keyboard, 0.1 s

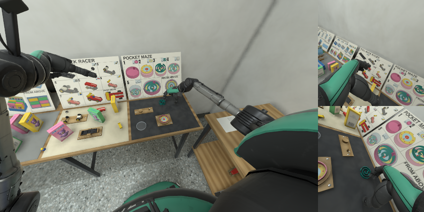R 98 554 553, 0 100 1, -82 0 57, 60, tips 15 10 124, 24 84 125, 6 84 125, -10 40 66, -21 39 59. L -247 185 320, 35 62 70, 87 6 -49, 96, tips 15 12 123, 21 -106 124, 4 -106 125, -13 -107 122, -28 -104 102. Camera 1347, 2 74 67, 100 -3 0

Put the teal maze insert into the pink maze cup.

R> a11 r3 w2 e1
